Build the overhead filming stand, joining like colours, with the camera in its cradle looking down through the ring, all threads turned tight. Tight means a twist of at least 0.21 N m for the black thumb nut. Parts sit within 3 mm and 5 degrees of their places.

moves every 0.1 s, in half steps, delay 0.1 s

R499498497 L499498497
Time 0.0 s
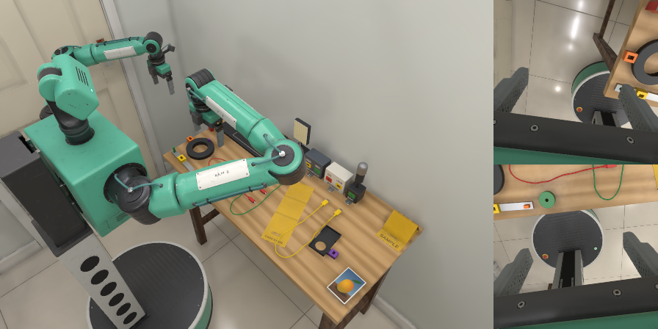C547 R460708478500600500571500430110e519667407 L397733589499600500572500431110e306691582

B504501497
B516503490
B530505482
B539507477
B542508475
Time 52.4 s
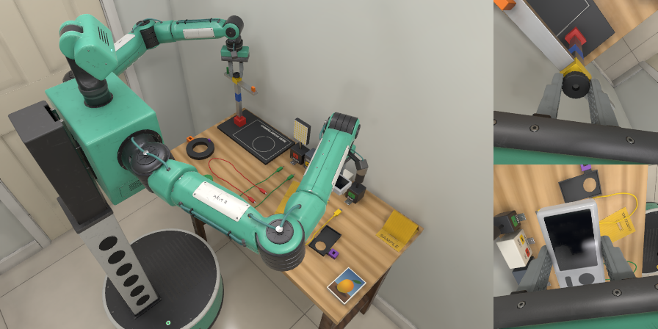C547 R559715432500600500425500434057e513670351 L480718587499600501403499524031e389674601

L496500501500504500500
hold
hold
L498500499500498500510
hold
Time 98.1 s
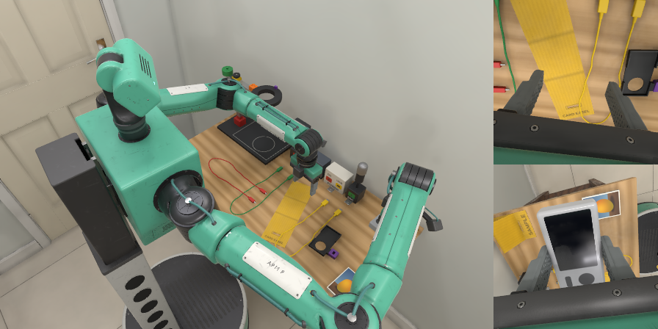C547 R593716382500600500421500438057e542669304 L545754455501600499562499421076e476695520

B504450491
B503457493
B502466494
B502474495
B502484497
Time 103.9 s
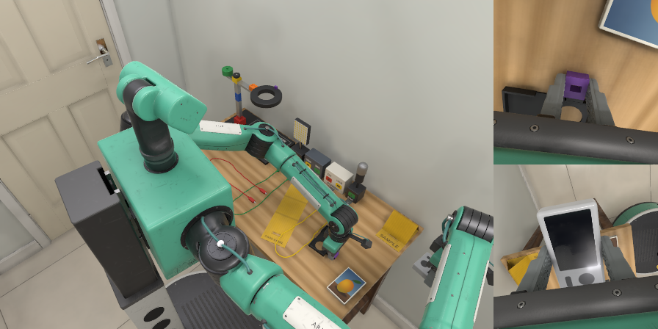C547 R611715353500600500419500441057e557669277 L566789409500600501433500426025e504708474

hold
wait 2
L497474503
L494450509500496500500e505470518
L488432536500488500500
L478424563499482501500
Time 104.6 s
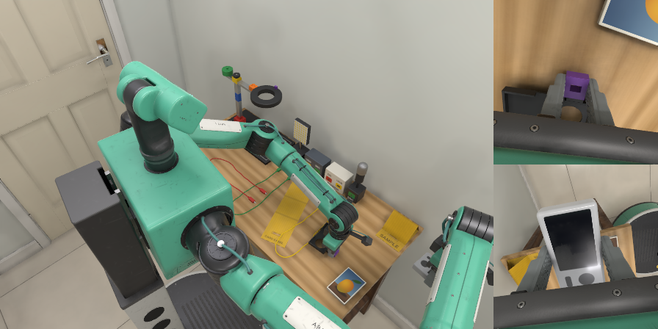C547 R611715353500600500419500441057e557669277 L565783410500600501434501425025e504705476

L473422582497476500500
L472422590500474500500
L470424591501474501500e469460578
L470424588499472501500e463456578
L470424588499472501500
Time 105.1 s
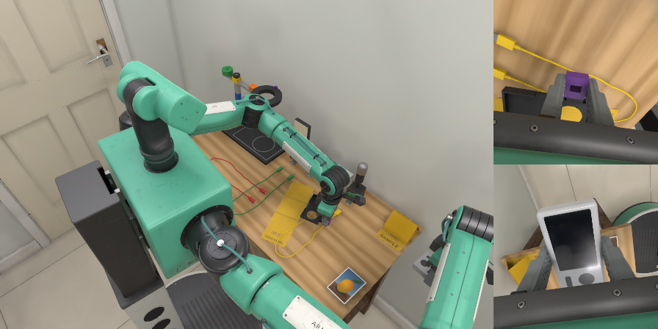C547 R611715353500600500419500441057e557669277 L559763431501600500451501413025e497694499

L470426591500474500500
L470426591500474500500
L470426588499472501500
L472424590501472501500e449460556
L472424590501474501500e447458552
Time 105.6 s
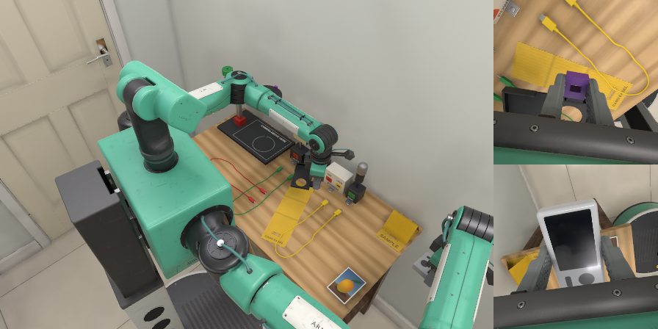C547 R611715353500600500419500441057e557669277 L552743456501600499476499403025e483684519

L472424590500474500500e444460549
Re503498506 L470428588499474501500e446462545
L470424588499472501500
L472424590500472500500
R497496500 L470428594500474500500
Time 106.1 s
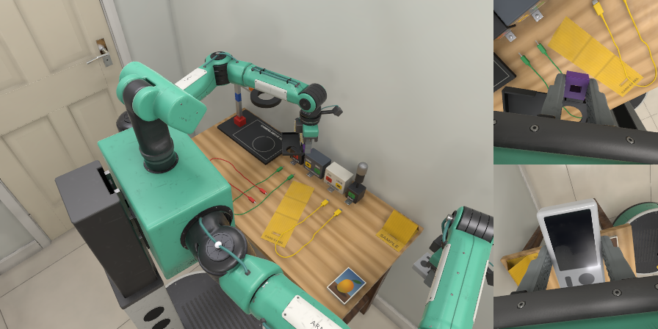C547 R611715353500600500419500441057e557668277 L544722480501600499501499400025e467673533

L468438597500474500500
L468450602500472500500e444478526
Re504506504 L466464607501472501500e442480525
L465476614500472500500e438490524
L465488614500472500500e441502521
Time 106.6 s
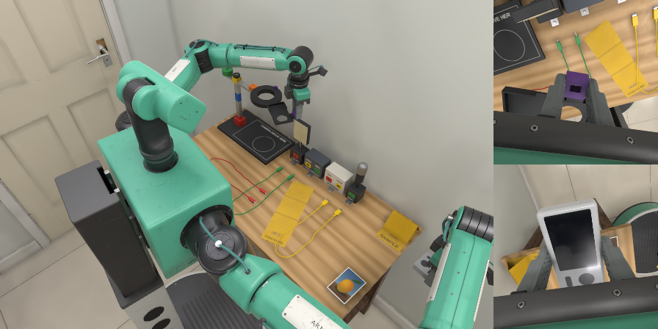C547 R611715353500600500419500441057e557668277 L536707507501600499527499404025e450666541

L465494614500472500500e448502516
L465498614500474500500e451502513
L465500614501474499500e462504510
L465500614501472499500e465500508
L465500614500474500500
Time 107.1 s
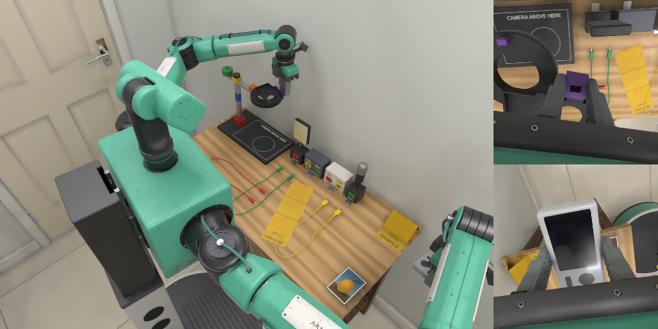C547 R611715353500600500419500441057e557669277 L527706539501600499551498414025e435666546

L468502605500476500500
L477520570503484500500
L488534533503492500500
L494524509
hold
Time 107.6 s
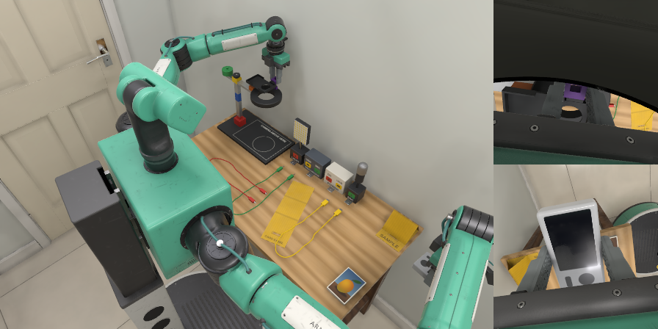C547 R611715353500600500419500441057e557670277 L521710561501600499566498425025e429668547

hold
hold
hold
L500502497501498501500
L501504496501498504500
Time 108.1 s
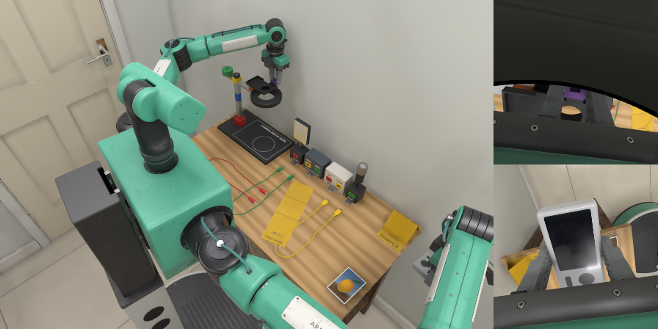C547 R611715353500600500419500441057e557670277 L521711561501600500566499425025e428669547

L500506494501500504500
L500506494503500503500
L499508496
L497508497
L497510500
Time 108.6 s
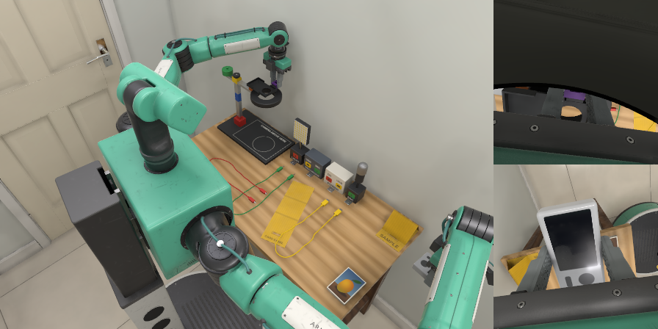C547 R611715353500600500419500441057e557670277 L521714560498600501566502425025e430669547

L497508500
L497508500
L497510500
L496512501
L494514503
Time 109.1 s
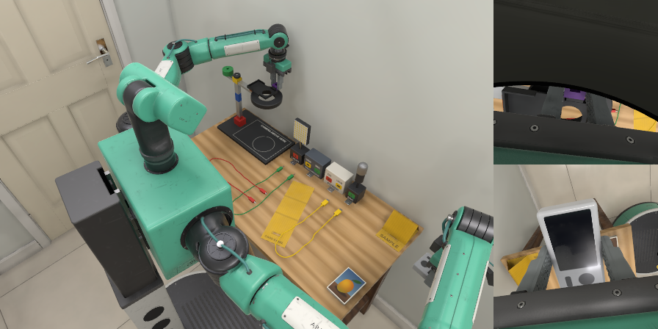C547 R611715353500600500419500441057e557670277 L522716560499600501566502425025e430670547

L496508501
hold
hold
L497500500500500500521
L497500500
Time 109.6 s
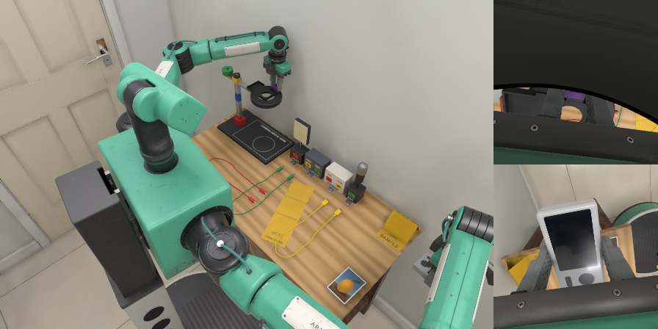C547 R611715353500600500419500441057e557670277 L521717560498600502566503425026e430671547

L499498499499500499500
hold
L497484500
L494458500
L475440506500500500509
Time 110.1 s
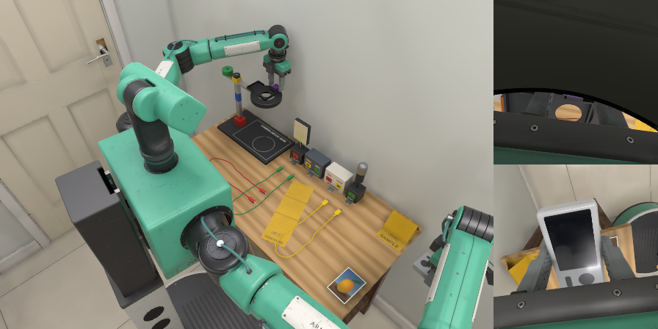C547 R611715353500600500419500441057e557670277 L521715560498600501566502425046e430671547

L441438518
L407448530500500500520e427482507
L387464536e411488506
L380474537500500500511
L380478537
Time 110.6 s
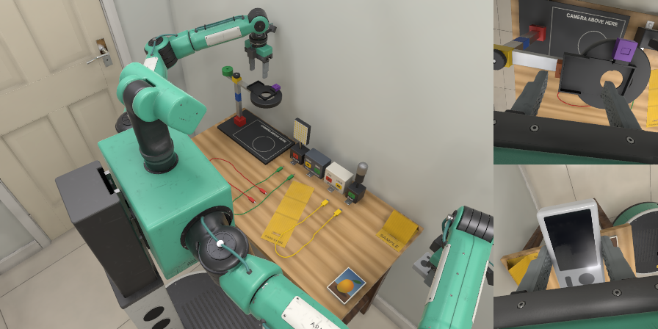C547 R611715353500600500419500441057e557670277 L500702567498600501566502425076e415666548

L382480539500500500512
L382478539
L380478537499500501511
L382478536
L385478536
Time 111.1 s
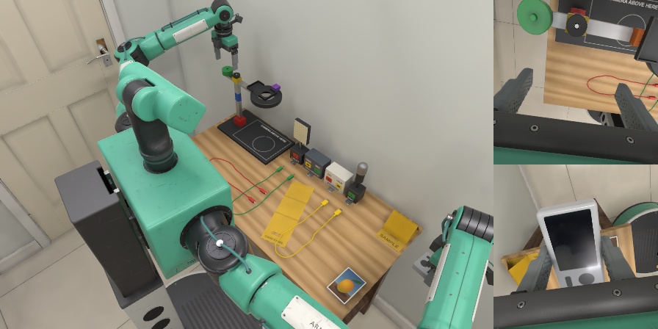C547 R611715353500600500419500441057e557670277 L468697577499600501566502425100e388668545

L385478536
L397480531
L423484522
L454490513
L480496506
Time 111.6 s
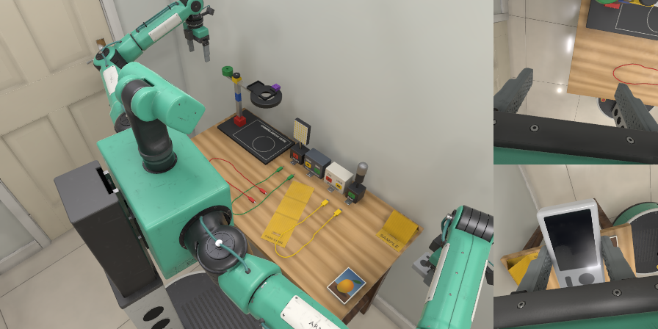C547 R611715353500600500419500441057e557670277 L442692585499600501566501425100e370670539

hold
hold
hold
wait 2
L499498496
L500498494
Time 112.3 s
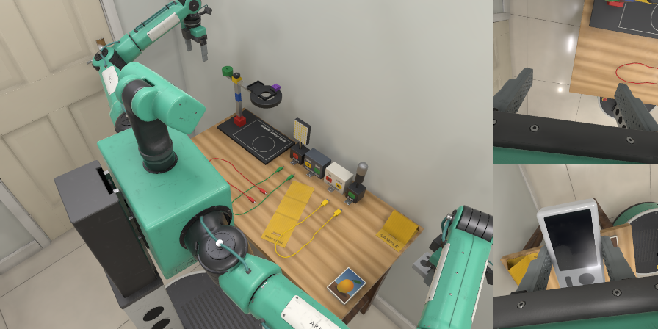C547 R611715353500600500419500441057e557670277 L441692586498600501566502425100e369670538

L500498497
hold
hold
B500501500
B500508504
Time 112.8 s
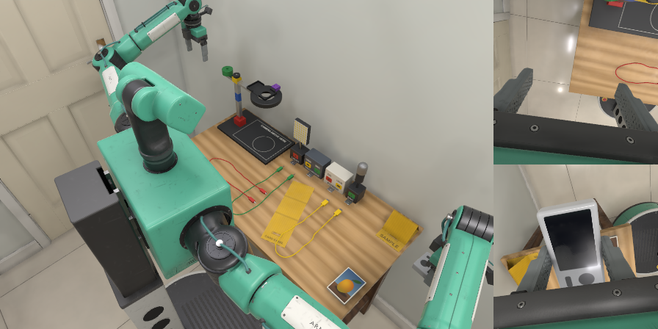C547 R611715353500600500419500441057e557670277 L441692585498600501566502425100e369670538

B500520511
B499534519
B499547526
B498555530
B498559533
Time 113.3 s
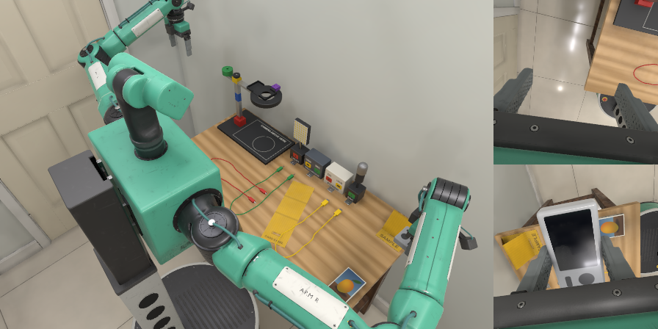C547 R603715378500600500423500436057e555670295 L418691599498600501571502430100e353670545

B498558532
B498554530
B498547527
B499536521
B500523513
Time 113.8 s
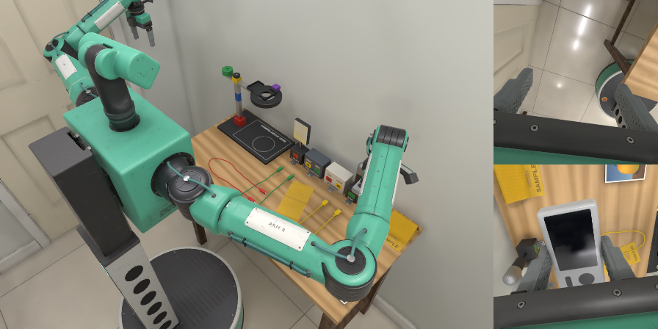C547 R584715421501600500431500428057e546670333 L376692619498600500579501438100e317670559

hold
hold
L506492491503500501500
hold
hold
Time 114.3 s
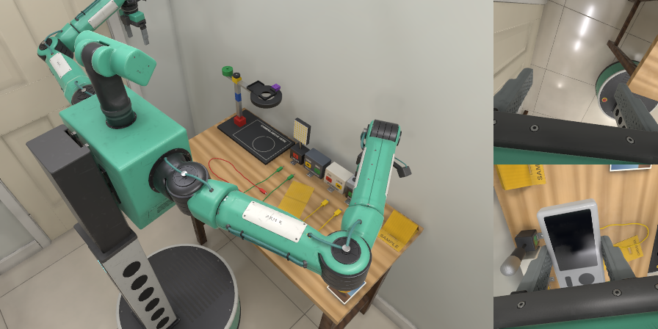C547 R583716425500600500432500427057e544670340 L372691620498600501579503439100e310670561

hold
L497500500
hold
hold
hold
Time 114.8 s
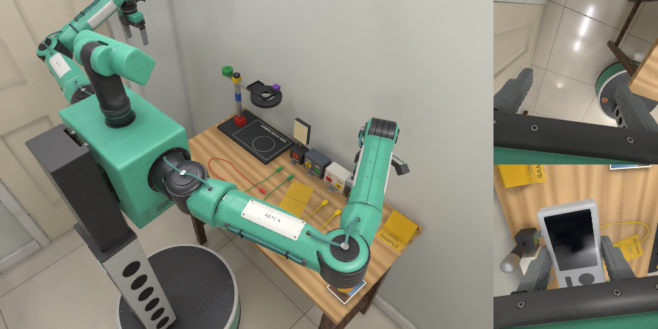C547 R582715426500600500432500427057e544670341 L371692621498600501580502439100e309670561

R487490519
R474480543
R459472567500502500500
R447466585
R443460596500502500500
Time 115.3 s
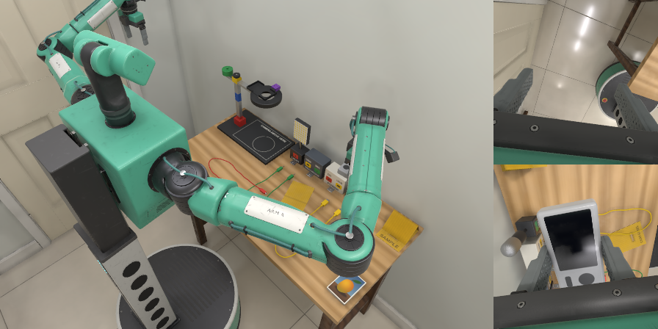C547 R576711437500600500431500428057e547668346 L371692621498600501580502439100e309670561

R442458599e532472585
R441460597501502502500e527466588
R441460597501504502500
R441460597
R441460597
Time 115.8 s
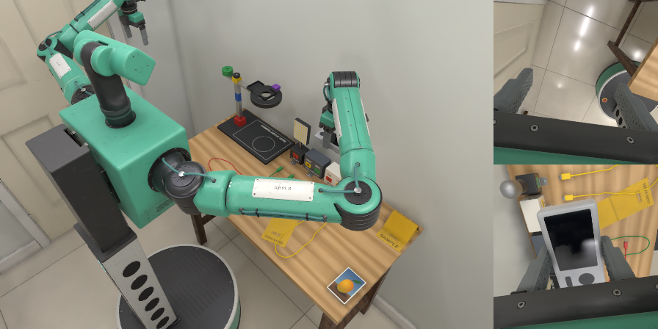C547 R560701464500600500429500429057e555661369 L371692621498600501580502439100e309670561

R443462596500502500500
R441460597
R441462597503502500500e494468607
R441468597503502500500e488472606
R440480600501504502500e482476610
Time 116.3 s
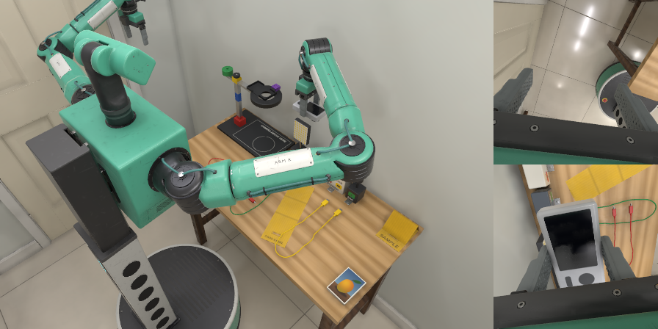C547 R544691492500600500428500430057e557654398 L371692621498600501580502439100e309670561

R440494600
R440508600502502499500
R442522599502502499500
R444534598
R444538595503502500500
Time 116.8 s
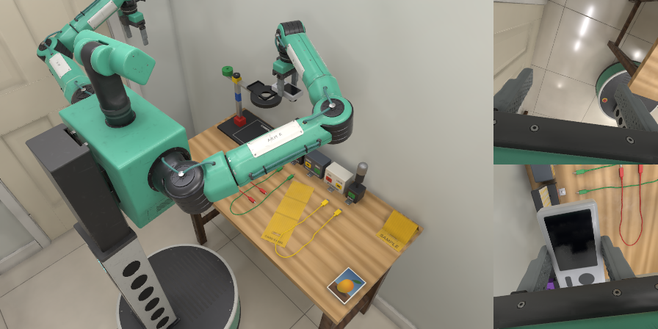C547 R528693520500600500426499432057e550650427 L371692621498600501580502439100e309670561

R443542593
R444542595503502500500
R446540594500504500500
R449538587
R459532567
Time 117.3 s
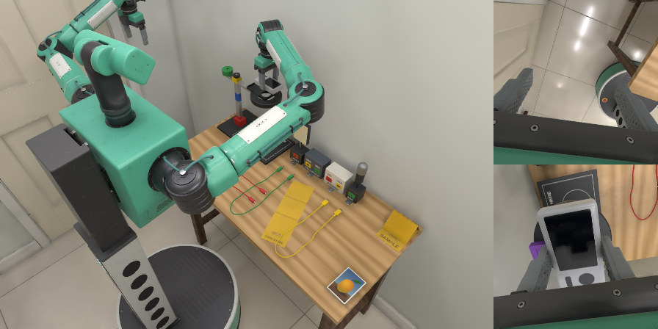C547 R512704547499600499425499434057e536655454 L371692621498600501580502439100e309670561

R472522547503500500500
R488508521
hold
R502496496
hold
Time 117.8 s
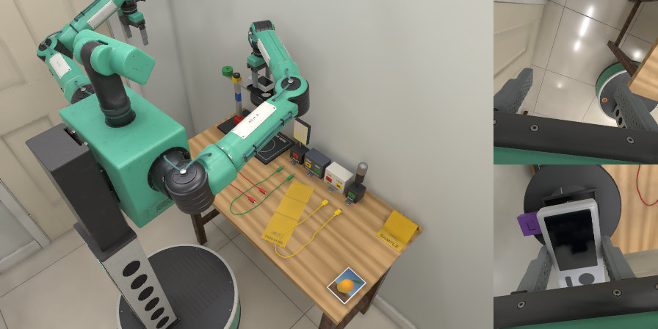C547 R507708556499600500425499434057e528658464 L371692621498600501579502439100e309670561

hold
hold
R501498494
R503498493
hold
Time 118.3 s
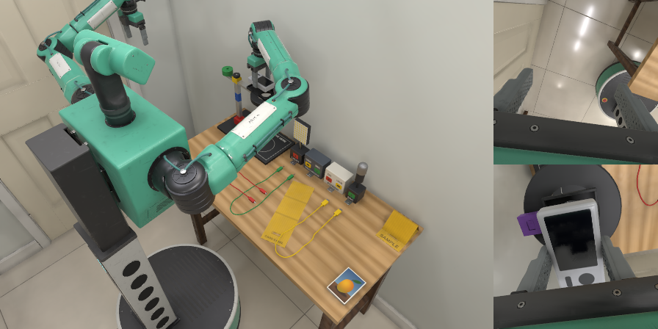C547 R507708556499600500425499434057e528659464 L371692621498600501580502439100e309670561

hold
hold
R499500496502502499500
R498504494
R498506494503502500500
R499506496
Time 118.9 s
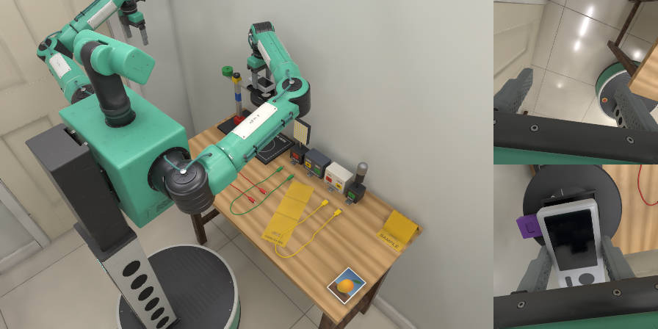C547 R507710556499600501424500435057e528659464 L371692621498600501580502439100e309670561

R499506496
R499508496
R500508497
R500508497
R499508496
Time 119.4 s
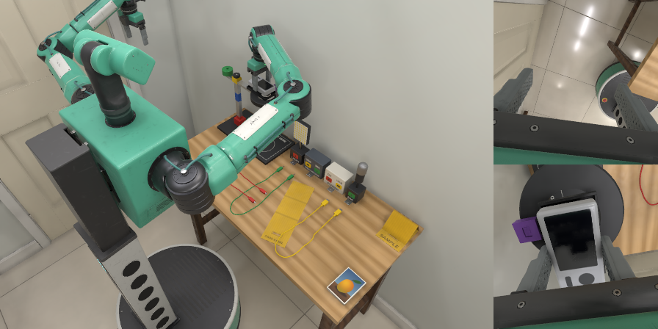C547 R507712556499600502424500435057e529660463 L371692621498600501580502439100e309670561

R499508496
R500508497
R499508498
R498506497
R499506496
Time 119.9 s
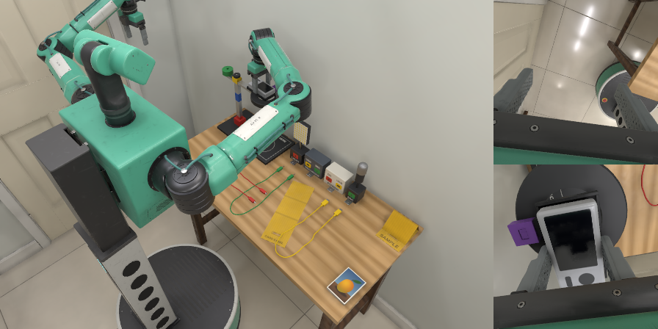C547 R507715556499600502424500435057e529662463 L371692621498600501580502439100e309670561

R502504496
hold
hold
R498498497
hold
R499500496500500500517
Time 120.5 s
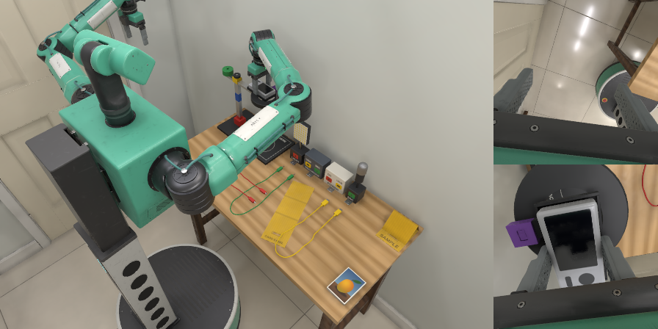C547 R507716556499600502424500435057e530663463 L371692621498600501580502439100e309670561

R500500497
hold
hold
R499484496
R499458496
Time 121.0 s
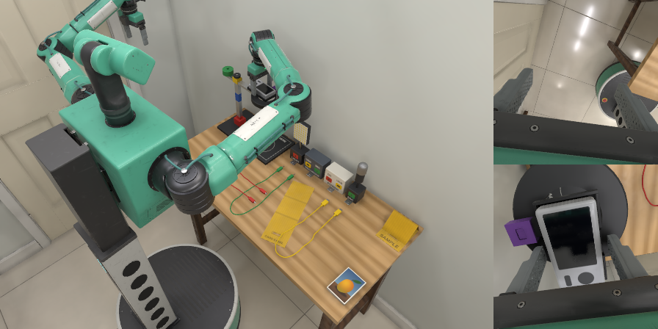C547 R507717556499600502424500435074e529663463 L371692621498600501580502439100e309670561

R485438481502500499511
R458428461e507458483
R437434441500498500516e511456478
R424448429
R428464431
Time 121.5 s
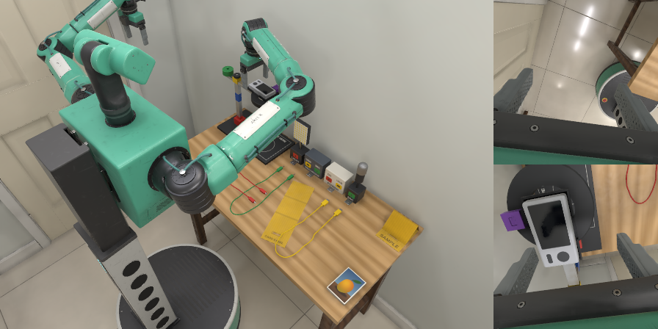C547 R499702549499600503424501435100e531653459 L371692621498600501580502439100e309670561

R443474447
R464486466
R486494483
R498498494
hold
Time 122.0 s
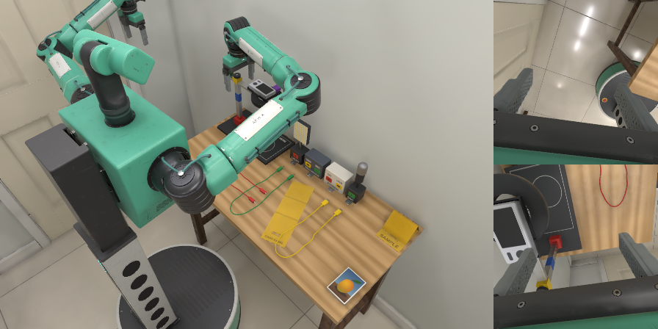C547 R486696537499600502424501435100e534649455 L371692621498600501580502439100e309670561

hold
hold
hold
hold
hold
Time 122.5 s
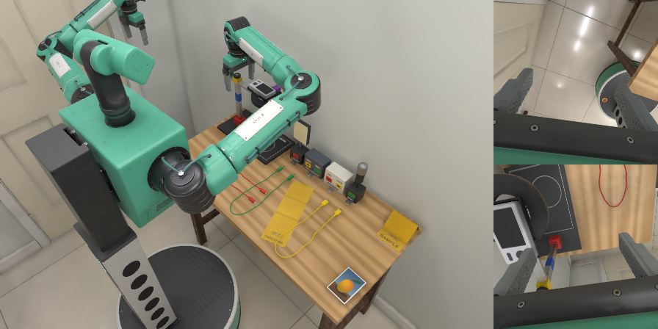C547 R486696537499600502424500435100e534649455 L371692621498600501579502439100e309670561

hold
hold
hold
hold
hold
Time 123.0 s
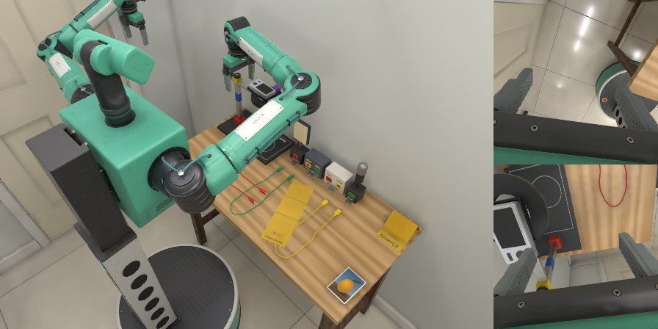C547 R486696537499600502424500435100e534649455 L371692621498600501580502439100e309670561

done
